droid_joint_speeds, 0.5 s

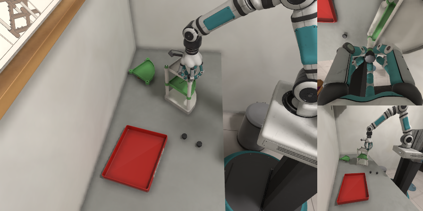R joints 3 21 111 0 48 129, 549 -30 295, 0 0 -100, -67 -74 0, 35, tips 0 -26 146, 24 -8 146, 15 20 146, -15 21 146, -25 -8 146. Torso joints 706. Base. Camera 233 787 1110, 34 -54 -77, -88 -48 -5

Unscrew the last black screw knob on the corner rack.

[0.00, 0.00, 0.00, 0.00, 0.00, -0.53, 0.86, 0.000, 0.008, 0.000, -0.012, 0.004, 0.001, -0.006, -0.007, 0.000, 0.004, -0.006, 0.001, 0.007, 0.003, 0.000, 0.000, 0.000, 0.000, 0.000]
